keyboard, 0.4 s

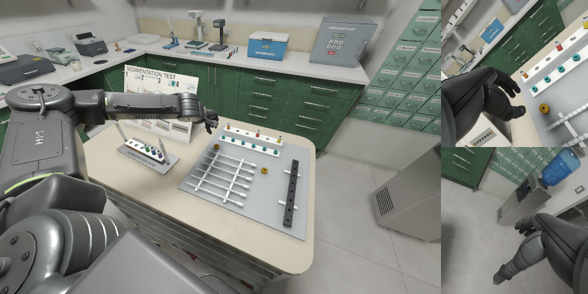R 474 281 69, 0 100 0, 85 0 53, 81, tips 13 -10 103, 18 89 104, 3 90 105, -11 90 102, -24 88 86. L -34 406 513, 7 99 13, -38 14 -91, 23, tips 12 -22 104, 20 -58 105, 5 -57 105, -8 -34 55, -18 -33 50. Base. Head 29 45. Camera 1397, 0 70 71, 100 0 0

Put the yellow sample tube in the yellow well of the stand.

L> d96 f1 w10 k2 e10 j2
